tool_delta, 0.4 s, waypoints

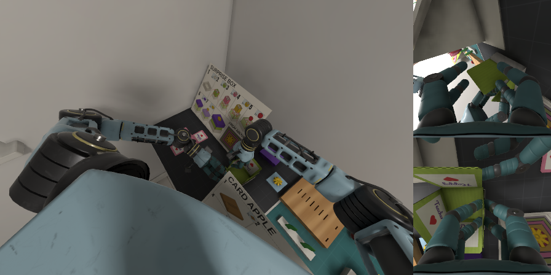R 131 589 242, -19 98 -11, -51 0 86, 0, tips 19 -4 130, 19 7 130, -19 7 131, -19 -4 131. L 59 565 183, 74 44 -51, -2 77 64, 49, tips 19 32 131, 19 -33 131, -19 -33 131, -19 34 130. Base. Camera 664, 0 84 54, 100 0 0

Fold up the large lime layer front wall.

R500500499500499500500t500523485i500462470m500462468r500537467 L508518490502512511501t500500500i500499500m500500500r500500501 B500500500
